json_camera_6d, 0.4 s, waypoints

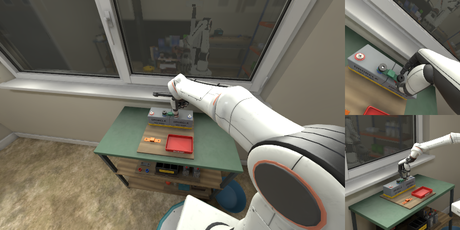R 25 -19 753, -1 73 68, 12 -67 73, 18, tips 21 39 177, 22 94 178, 9 63 111, -14 58 95, -30 55 85. Camera 644, 0 -73 -69
{"arm": {"position": [0.025, -0.019, 0.753], "rotation": [-0.992, -0.089, 0.086, 0.124, -0.675, 0.727], "gripper": 0.018, "thumb": [0.021, 0.039, 0.177], "index": [0.022, 0.094, 0.178], "middle": [0.009, 0.063, 0.111], "ring": [-0.014, 0.058, 0.095], "little": [-0.030, 0.055, 0.085]}}

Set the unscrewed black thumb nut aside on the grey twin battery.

{"arm": {"position": [0.025, -0.021, 0.753], "rotation": [-0.992, -0.089, 0.086, 0.124, -0.675, 0.727], "gripper": 0.009, "thumb": [0.021, 0.046, 0.176], "index": [0.022, 0.090, 0.178], "middle": [0.009, 0.062, 0.106], "ring": [-0.014, 0.058, 0.094], "little": [-0.030, 0.055, 0.084]}}
